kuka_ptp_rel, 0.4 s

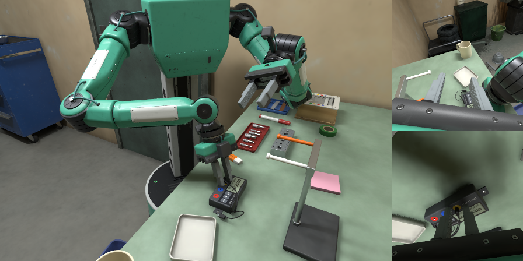R joints 60 29 -72 99 -132 80 -131, 639 -76 41, 37 12 -92, -29 96 1, 20. L joints 47 17 -35 107 54 -66 155, 655 -20 277, 50 -76 -42, -86 -38 -34, 45. Torso joints 642. Camera 1112 -306 512, -82 26 -51, 32 95 -3

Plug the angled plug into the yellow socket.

R: PTP_REL {A1 2.12, A2 0.77, A3 0.96, A4 2.74, A5 2.13, A6 2.89, A7 0.89}
R: GRIP(20.0)
L: PTP_REL {A1 -0.05, A2 0.02, A3 -0.01, A4 0.21, A5 -0.09, A6 -0.05, A7 0.11}
